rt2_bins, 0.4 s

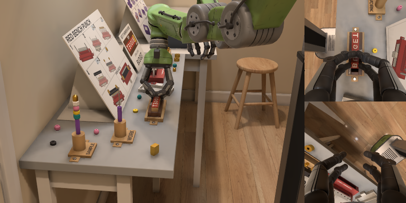R 188 -578 76, 0 0 -100, -67 74 0, 41, tips 18 -28 147, 18 29 147, -18 28 147, -18 -28 146. L 344 -189 51, 0 44 -90, 100 -4 -1, 0, tips 18 7 141, 18 -3 139, -18 -15 145, -18 14 145. Base. Camera 275 968 542, 7 -91 -40, -100 -7 0

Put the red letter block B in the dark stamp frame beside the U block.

0 128 128 128 128 128 128 173 128 128 128 128 128 128 128 128 128 128 128 128 128 128 128 128 128 128 215 128 145 136 128 106 140 128 105 141 128 151 142 128 128 128
